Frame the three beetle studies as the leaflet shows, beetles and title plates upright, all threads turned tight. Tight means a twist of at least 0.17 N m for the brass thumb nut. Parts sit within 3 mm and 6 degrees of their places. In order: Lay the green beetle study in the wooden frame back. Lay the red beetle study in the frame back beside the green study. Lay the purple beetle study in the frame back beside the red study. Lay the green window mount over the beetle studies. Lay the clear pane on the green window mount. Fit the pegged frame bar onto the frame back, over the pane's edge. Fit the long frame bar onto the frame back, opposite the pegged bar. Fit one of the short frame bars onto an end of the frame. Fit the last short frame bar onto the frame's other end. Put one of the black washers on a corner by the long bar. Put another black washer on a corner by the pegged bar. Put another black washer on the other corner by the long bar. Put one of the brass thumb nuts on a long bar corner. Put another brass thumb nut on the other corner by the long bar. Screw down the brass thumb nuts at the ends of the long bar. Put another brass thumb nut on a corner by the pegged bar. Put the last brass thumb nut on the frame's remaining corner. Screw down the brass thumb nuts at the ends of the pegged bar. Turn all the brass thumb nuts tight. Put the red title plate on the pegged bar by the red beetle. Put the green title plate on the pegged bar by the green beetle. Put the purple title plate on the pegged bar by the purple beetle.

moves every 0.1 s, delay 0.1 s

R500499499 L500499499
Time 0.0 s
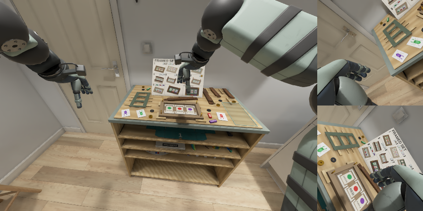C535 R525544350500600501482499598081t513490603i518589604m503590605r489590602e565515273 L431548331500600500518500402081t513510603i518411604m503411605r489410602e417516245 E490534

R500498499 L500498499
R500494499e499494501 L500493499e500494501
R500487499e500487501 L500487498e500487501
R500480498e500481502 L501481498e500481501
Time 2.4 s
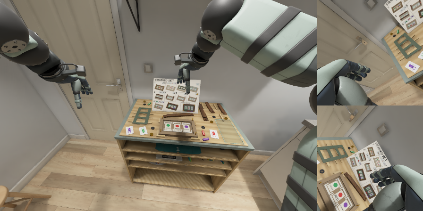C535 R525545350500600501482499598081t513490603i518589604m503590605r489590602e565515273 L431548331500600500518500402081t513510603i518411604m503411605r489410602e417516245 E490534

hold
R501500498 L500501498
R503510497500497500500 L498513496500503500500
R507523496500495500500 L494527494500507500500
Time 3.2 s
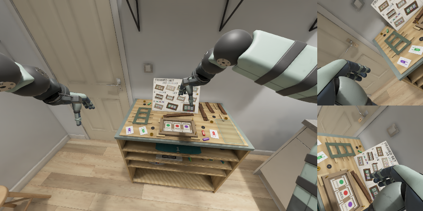C535 R530562348501600501470499595081t513490603i518589604m503590605r489590602e579522275 L427568327500600500502500400081t513510603i518411604m503411605r489410602e403523242 E490534

R516558492500487501500 L486563487500515500500
R516557492500488500500 L486563487500514500500e466541494
R516557492500488500500 L486563487500514499500
R515557492500488500500e527537504 L486562488500514499500
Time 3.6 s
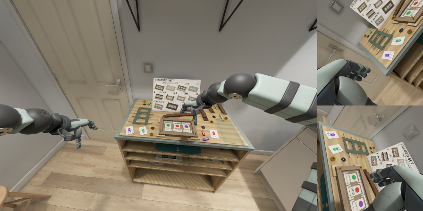C535 R536587345500600501453499588081t513490603i518589604m503590605r489590602e596535276 L421596323500600500481500402081t513510603i518411604m503411605r489410602e387539239 E490534

R515557492500487500500e524538503 L486560488500514500500
R516557492500488500500 L488556489500513500500
R516554493500488500500 L490544491500510500500
R514549493499489500500 L493530493500507500500
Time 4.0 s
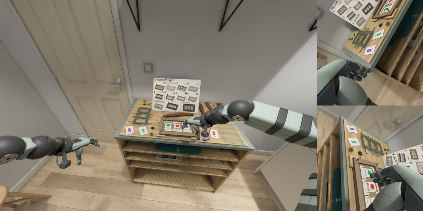C535 R542608343500600501439500579081t513490603i518589604m503590605r489590602e607550277 L416618319500600500464500407081t513510603i518411604m503411605r489410602e378554235 E490534

R511538494500492500500 L496515496
R508525496500495500500 L499504498500501500500
R504512497500497500500
hold
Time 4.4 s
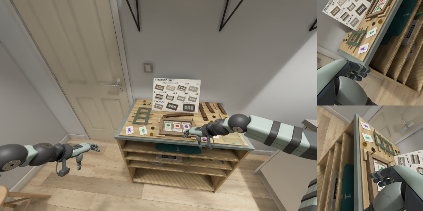C535 R547625341500600500430500571081t513490603i518589604m503590605r489590602e611559276 L414626317500600500458500409081t513510603i518411604m503411605r489410602e376559234 E490534

R500500499
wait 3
R501498499
hold
R500498498
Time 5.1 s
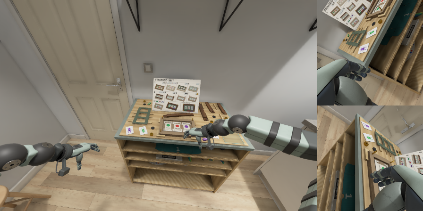C535 R547626341500600500429500571081t513490603i518589604m503590605r489590602e611559276 L414626317500600500458500409081t513510603i518411604m503411605r489410602e376559235 E490534

hold
R500499499
hold
E506507
L500499498 E521526
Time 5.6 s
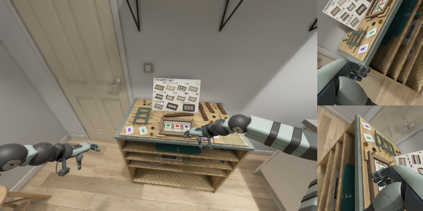C535 R547625341500600500429500571081t513490603i518589604m503590605r489590602e611559276 L414626317500600500458500409081t513510603i518411604m503411605r489410602e376559235 E490535

E538546
E544552
L500499499 E533539
hold
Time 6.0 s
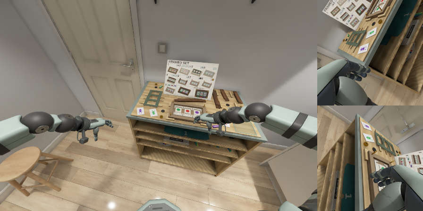C545 R563621335500600500440500580081t513490603i518589604m503590605r489590602e617555262 L428622330500600500446500416081t513510603i518411604m503411605r489410602e379554253 E498544

hold
hold
hold
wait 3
B505500497
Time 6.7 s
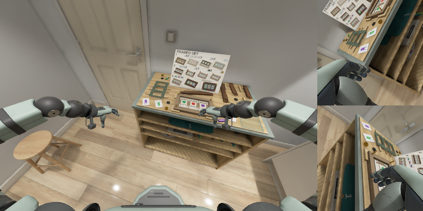C547 R567620333500600500443500582081t513490603i518589604m503590605r489590602e619554257 L432621333500600500442500418081t513510603i518411604m503411605r489410602e380553259 E500547

B513500492
B523500486
B532500481
B540500476
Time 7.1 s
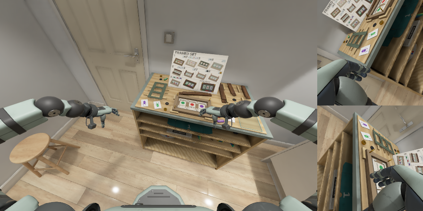C547 R567620334500600500443500582081t513490603i518589604m503590605r489590602e619554259 L432620334500600500443500418081t513510603i518411604m503411605r489410602e380553261 E500547

B546500472
B551499469
B555499467
B556499466
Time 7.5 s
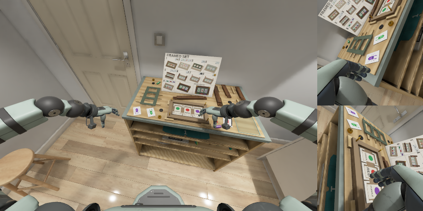C547 R567620333500600500443500582081t513490603i518589604m503590605r489590602e619554258 L432621334500600500442500418081t513510603i518411604m503411605r489410602e381553259 E500547

B556499466
B554499468
B550499470
B545499473
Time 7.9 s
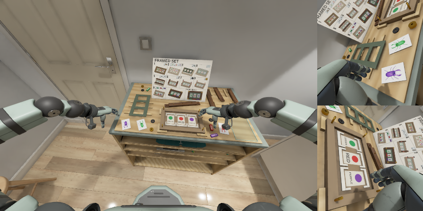C548 R567620333500600500443500582081t513490603i518589604m503590605r489590602e619554259 L432621333500600500442500418081t513510603i518411604m503411605r489410602e381553262 E500547

B538500477
B530500481
B521500487
B512500493
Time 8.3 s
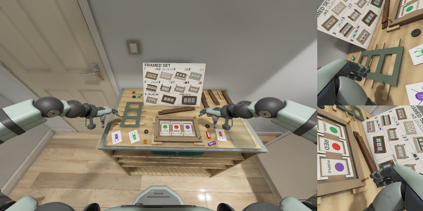C548 R567620332500600500443500582081t513490603i518589604m503590605r489590602e619554256 L432621332500600500442500418081t513510603i518411604m503411605r489410602e380553257 E500547

hold
hold
L500499498
hold
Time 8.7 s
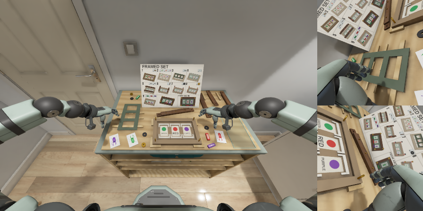C548 R567620332500600500443500582081t513490603i518589604m503590605r489590602e619554257 L432620333500600500442500418081t513510603i518411604m503411605r489410602e380553258 E500547

hold
hold
hold
hold
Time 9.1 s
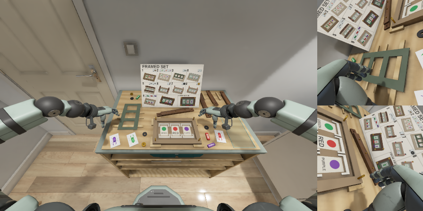C548 R567620333500600500443500582081t513490603i518589604m503590605r489590602e619554257 L432621333500600500442500418081t513510603i518411604m503411605r489410602e380553258 E500547

hold
Li499500500m500504500r500501500
Li498500500m500524497r500515501
Li496500500m501545480r500540492
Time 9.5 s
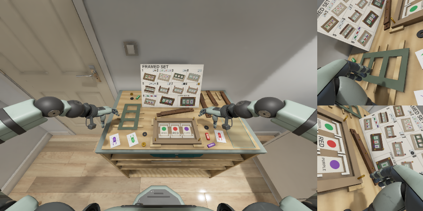C547 R567620333500600500443500582081t513490603i518589604m503590605r489590602e619554257 L432621333500600500442500418081t513510603i518411604m503411605r489410602e380553259 E500547

Li496500500m501546466r502554468
Lm501530461r502541454
Lm501511475
hold
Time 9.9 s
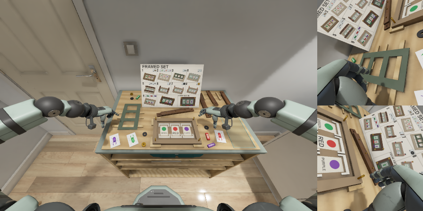C547 R567620333500600500443500582081t513490603i518589604m503590605r489590602e619554257 L432621333500600500442500418062t513510603i514412604m504461575r491464576e380553259 E500547

Lm500501496r500500494
hold
Ri499500500m500496500r500499500
Ri498500500m500476497r500485501
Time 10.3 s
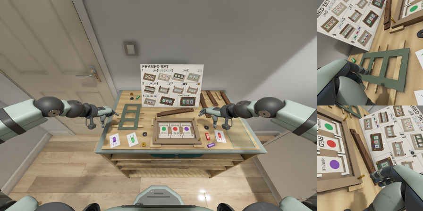C547 R567620333500600500443500582081t513490603i518589604m503590605r489590602e619554257 L432621333500600500442500418060t513511603i513412604m505464563r491467556e380553259 E500547

Ri496500500m501455480r501459492
Ri496500500m501454466r502446467
Rm501470461r502460457
Rr502482464
